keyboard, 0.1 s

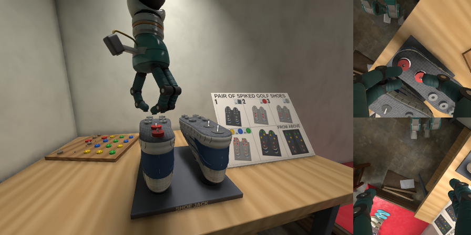R 325 -89 12, 0 100 0, -69 0 72, 126, tips 0 -75 146, 12 74 147, -12 74 147. L -55 39 259, 0 100 0, -76 0 65, 30, tips 0 24 130, 12 -23 131, -12 -23 131. Base. Head 46 11. Camera 258, 0 19 98, 100 0 0

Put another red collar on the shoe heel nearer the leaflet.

L> a21 r2 w17 q2
